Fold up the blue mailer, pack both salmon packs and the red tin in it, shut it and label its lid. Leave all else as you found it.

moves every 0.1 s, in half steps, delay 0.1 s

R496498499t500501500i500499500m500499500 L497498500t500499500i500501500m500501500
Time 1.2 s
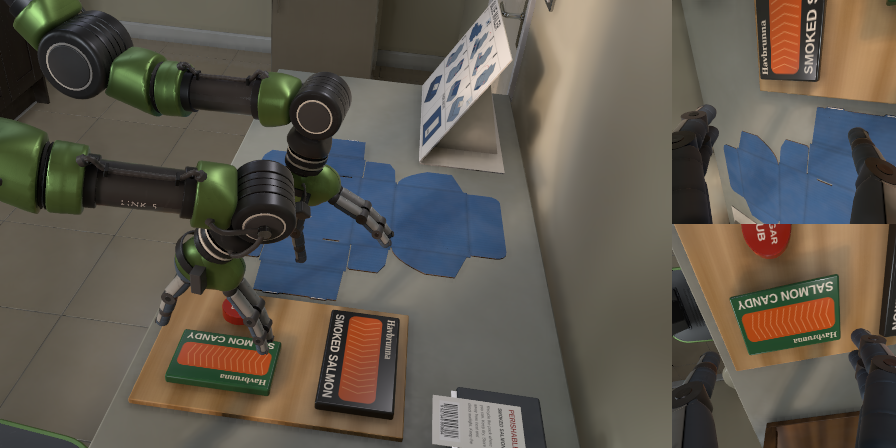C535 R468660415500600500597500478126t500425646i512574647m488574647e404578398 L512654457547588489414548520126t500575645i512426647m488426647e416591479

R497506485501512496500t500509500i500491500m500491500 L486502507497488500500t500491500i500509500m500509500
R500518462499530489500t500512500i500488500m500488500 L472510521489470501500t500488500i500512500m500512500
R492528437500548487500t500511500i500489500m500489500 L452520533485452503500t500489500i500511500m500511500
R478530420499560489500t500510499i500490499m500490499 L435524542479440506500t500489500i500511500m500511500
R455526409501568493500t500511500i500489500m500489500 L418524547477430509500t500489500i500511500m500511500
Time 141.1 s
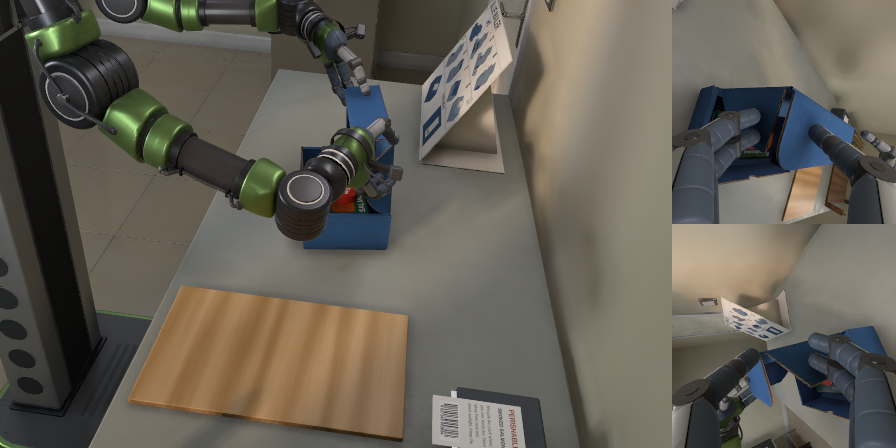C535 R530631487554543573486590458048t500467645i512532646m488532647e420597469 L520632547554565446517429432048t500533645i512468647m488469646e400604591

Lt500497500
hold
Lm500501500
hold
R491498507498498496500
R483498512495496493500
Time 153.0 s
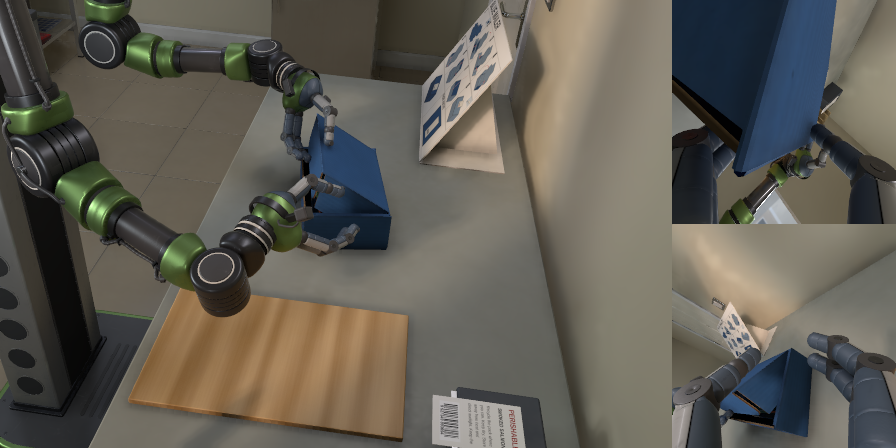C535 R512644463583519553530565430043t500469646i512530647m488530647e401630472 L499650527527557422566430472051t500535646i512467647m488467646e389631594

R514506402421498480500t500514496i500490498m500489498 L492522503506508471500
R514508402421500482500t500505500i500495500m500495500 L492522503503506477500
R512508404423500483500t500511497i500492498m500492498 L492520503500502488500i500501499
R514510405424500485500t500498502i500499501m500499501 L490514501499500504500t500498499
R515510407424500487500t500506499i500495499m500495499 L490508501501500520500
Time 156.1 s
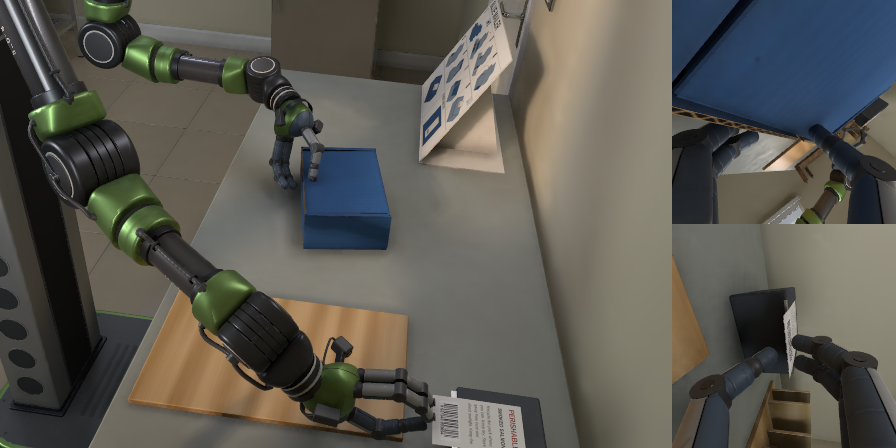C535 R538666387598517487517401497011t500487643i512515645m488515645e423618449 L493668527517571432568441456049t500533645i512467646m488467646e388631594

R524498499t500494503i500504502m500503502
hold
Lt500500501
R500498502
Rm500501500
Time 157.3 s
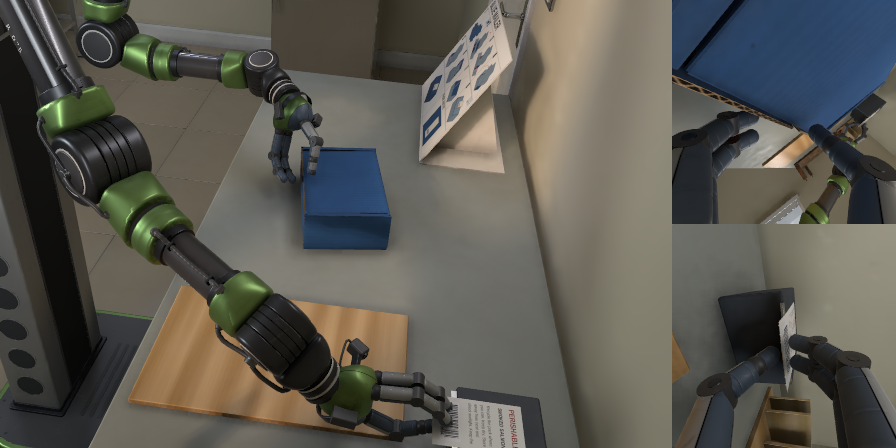C535 R543666387598517487517402497007t500488646i512513647m488512647e427615447 L492664528517571432568441456049t500534645i512467646m488467646e387630594

Rt500505500i500495500m500495500 L529452525502514488500
Ri500495500m500495500 L548454526504520481500
Rt500503499i500498499m500498499 L562454527505528475500
Rt500507496i500495497m500495497 L578456528506534469500i500501500
R498498502t500511494i500493496m500492496 L590458529507540463500
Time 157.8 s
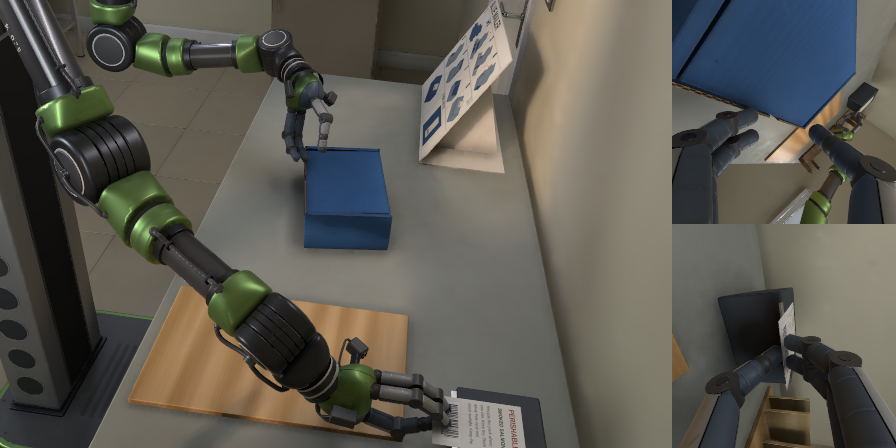C535 R542666387598517487517401497000t500492647i512508647m488508648e427615447 L499654533516571431557436448050t500534645i512467646m488467646e395631592

R486496504t500511494i500492496 L605458531509546457500
R472492505m500491496 L611460530511548456500
R453486508 L582470524508536467500
R437472510 L542482515
R427446511t500508497i500491497m500490496
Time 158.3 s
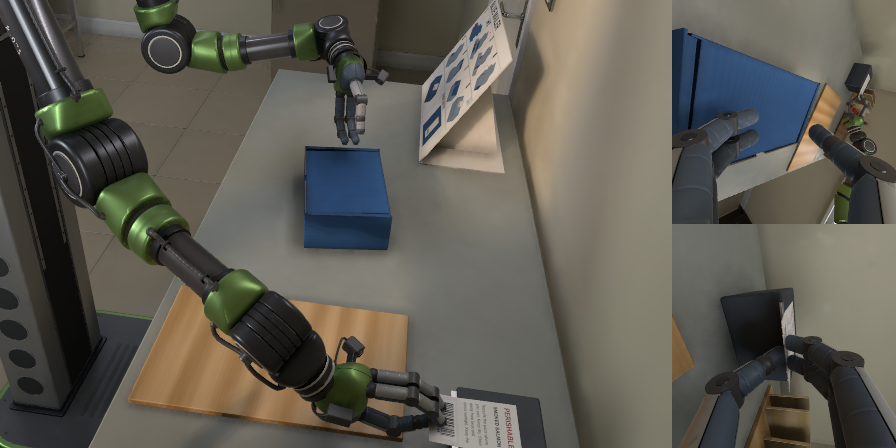C535 R540665387598518487517402497000t500495644i512509646m488509647e424617449 L520647539515571431519429432050t500534645i512467646m488467646e422629591

R421424512i500491496
R422424518 L498498502
R427438529
R441458558500498500500i500491496
R451468591500496500500
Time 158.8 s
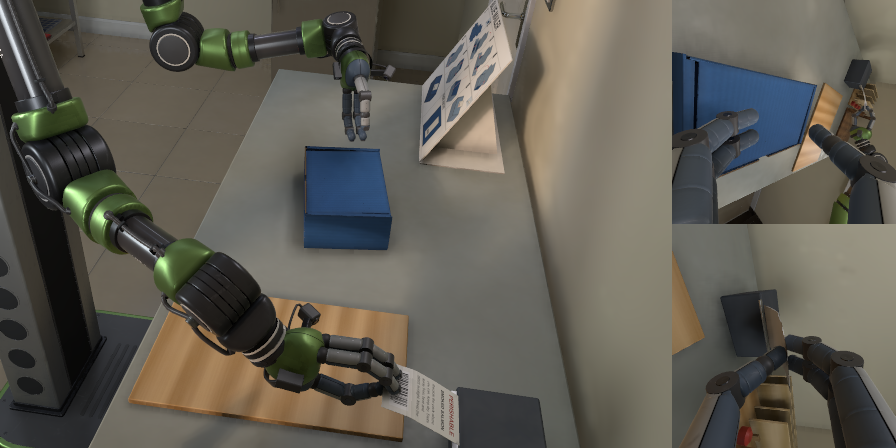C535 R524653390598518487517402497000t500495645i512508646m488508647e411625457 L521646539515571431515429431050t500534645i512467646m488467646e425628591

R462476628500494498500
R471478657498492498500
R478482680500492498500
R484484694500490498500
R486488697500490500500
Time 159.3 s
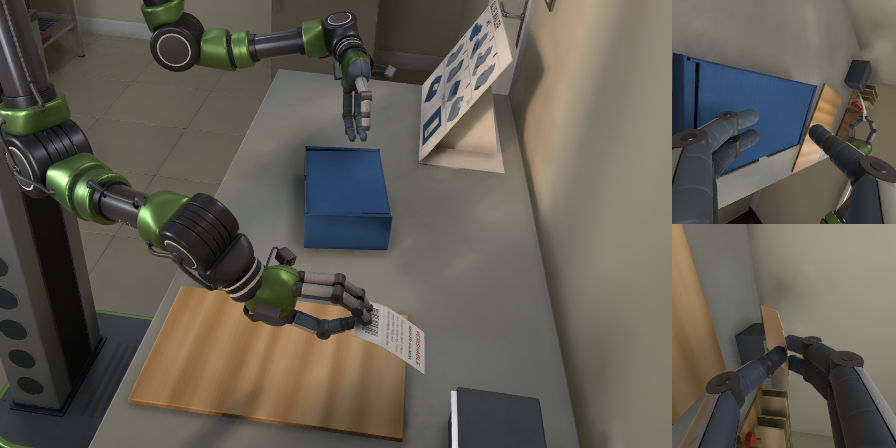C535 R517648416598518490518402498000t500495645i512508646m488508647e397631473 L522646539515571431515429431050t500534645i512467646m488467646e425628591

R486492691500490500500
R484494677500490498500
R480496662500492498500
R479496650500492498500
R478498642500492500500
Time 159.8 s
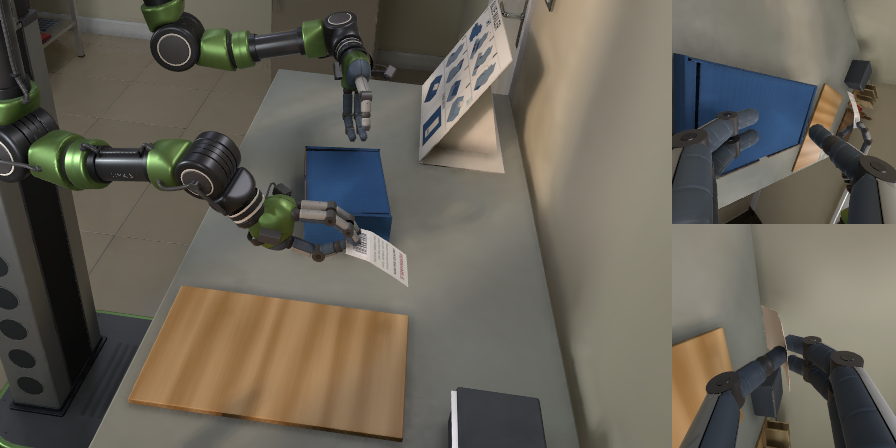C535 R514647455598518496518402500000t500495645i512508646m488508647e381631483 L522646539515571431515429431050t500534645i512467646m488467646e425628591

R479500636500492500500
R478500632500492500500
R478500630502492500500
R478500628
R479500624500494500500
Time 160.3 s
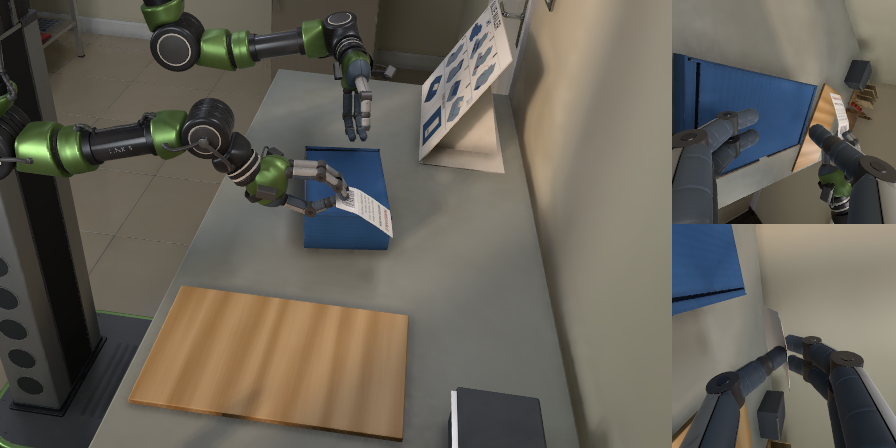C535 R510646484598518500518402500000t500495645i512508646m488508647e372630481 L522646539515571431515429431050t500534645i512467646m488467646e425628591

R479500622500494498500
R481500619500492498500
R480500617
R480502613500494500500
R481502605500494500500
